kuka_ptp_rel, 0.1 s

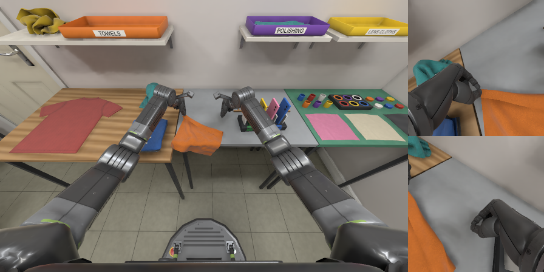R joints 57 11 -35 63 28 -67 29, 677 -103 47, -1 21 -98, 100 0 -1, 0, tips 15 40 124, 17 52 126, 6 43 69, -10 41 61, -21 40 55. L joints 58 9 -33 58 26 -66 27, 691 110 47, 0 -17 -98, -100 0 0, 0, tips 16 -38 123, 17 -53 124, 6 -45 63, -10 -43 56, -22 -42 51. Torso joints 260. Base. Head 0 47. Camera 107 0 564, 63 0 -78, 0 -100 0

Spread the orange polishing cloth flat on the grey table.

R: PTP_REL {A1 -0.64, A2 0.30, A3 -0.02, A4 1.65, A5 -0.06, A6 -1.25, A7 0.66}
L: GRIP(0.5)
